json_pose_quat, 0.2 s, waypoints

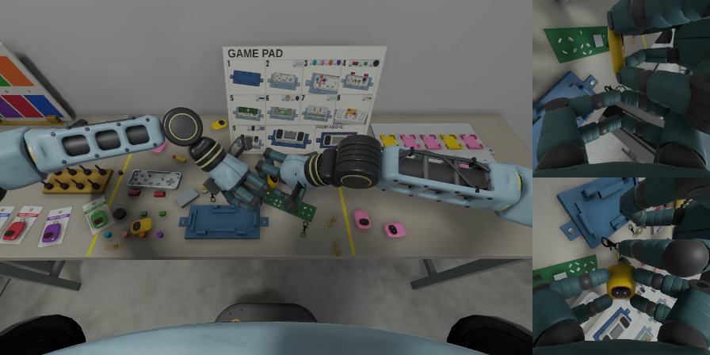R 412 -3 877, 30 64 -71, 30 64 71, 22, tips 19 -19 107, 19 19 107, -19 18 107, -19 -18 107. L 348 15 875, -36 -62 -70, -43 -56 71, 0, tips 19 6 109, 19 -8 109, -19 -6 109, -19 6 109. Base. Head 0 56. Camera 124 0 1321, 56 0 -83, 0 -100 0
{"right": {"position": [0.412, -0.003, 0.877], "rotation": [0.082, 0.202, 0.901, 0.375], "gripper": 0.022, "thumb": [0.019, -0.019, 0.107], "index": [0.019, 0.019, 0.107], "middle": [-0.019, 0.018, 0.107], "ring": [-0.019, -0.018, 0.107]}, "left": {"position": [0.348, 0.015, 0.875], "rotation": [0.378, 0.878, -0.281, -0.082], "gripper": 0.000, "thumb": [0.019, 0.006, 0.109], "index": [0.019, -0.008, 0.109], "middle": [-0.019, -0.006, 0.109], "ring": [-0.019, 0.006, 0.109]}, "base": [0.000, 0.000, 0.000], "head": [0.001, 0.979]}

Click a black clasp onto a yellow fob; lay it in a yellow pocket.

{"right": {"gripper": 0.007, "thumb": [0.019, -0.010, 0.101], "index": [0.019, 0.005, 0.097], "middle": [-0.019, 0.005, 0.097], "ring": [-0.019, -0.003, 0.094]}, "left": {"position": [0.353, 0.014, 0.878], "rotation": [0.373, 0.873, -0.293, -0.112], "thumb": [0.019, 0.004, 0.109], "index": [0.019, -0.004, 0.107], "middle": [-0.019, -0.003, 0.107], "ring": [-0.019, 0.003, 0.107]}, "base": [0.001, -0.001, 0.000], "head": [-0.001, 0.977]}
